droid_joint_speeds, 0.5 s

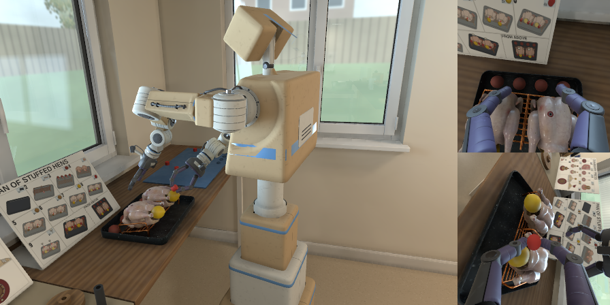R joints 28 13 -59 100 -27 -38 58, 384 81 133, 41 73 -55, 52 31 79, 18, tips 0 -18 146, 0 17 146. L joints 94 0 -120 75 -66 -23 -81, 538 149 152, 52 20 -83, 36 -93 0, 76, tips 0 47 146, 0 -46 146. Torso joints 587. Base. Camera -349 994 659, 44 -84 -32, -89 -46 -3

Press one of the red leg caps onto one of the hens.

[0.00, 0.00, 0.00, 0.00, -0.01, 0.01, 0.00, 0.98, 0.000, 0.000, 0.000, 0.000, 0.000, 0.000, -0.01, -0.01, 0.00, -0.03, 0.01, 0.01, -0.01, 0.39, 0.000, 0.000, 0.000, 0.000, 0.000, 0.000, 0.000, -0.066, 0.184, -0.177]
